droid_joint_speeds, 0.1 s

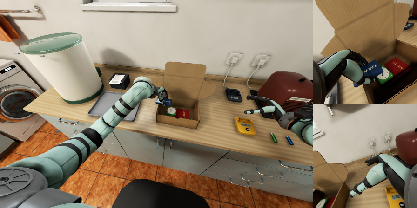R joints 28 86 -41 109 122 1 33, 521 -294 199, 33 86 -38, 94 -34 5, 81, tips 13 -10 103, 18 89 104, 3 90 105. L joints 40 23 -23 103 58 -94 76, 541 74 124, 2 -38 -92, -100 3 -4, 40, tips 12 -12 104, 18 -64 105, 3 -64 105. Torso joints 300. Base. Head 13 43. Camera 109 17 569, 66 16 -74, 22 -97 -2

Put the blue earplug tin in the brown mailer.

[0.62, -0.73, -0.15, -0.71, 0.04, -0.74, 0.03, 0.00, 0.000, 0.000, 0.000, 0.000, 0.000, 0.000, 0.000, 0.000, 0.000, 0.27, -0.49, -0.28, -0.34, -0.46, -0.06, 0.39, 0.69, 0.000, 0.000, 0.000, 0.000, 0.000, 0.000, 0.000, 0.000, 0.000, 0.000, 0.000, 0.000, 0.00, 0.00, 0.00]
